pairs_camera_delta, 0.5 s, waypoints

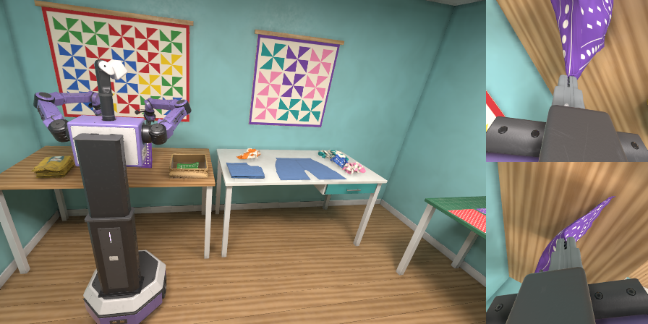R -749 -275 1846, -32 73 60, 57 66 -49, 2. L -1052 -318 1827, 12 71 70, -51 65 -56, 1. Base. Camera 881, 9 -91 -39

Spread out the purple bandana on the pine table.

R: position x=+0 y=-68 z=+33 rotation rx=+3.0 ry=-13.9 rz=-4.3 grip=+3 | L: position x=+0 y=-35 z=-11 rotation rx=-1.0 ry=+2.3 rz=+0.9 grip=-1
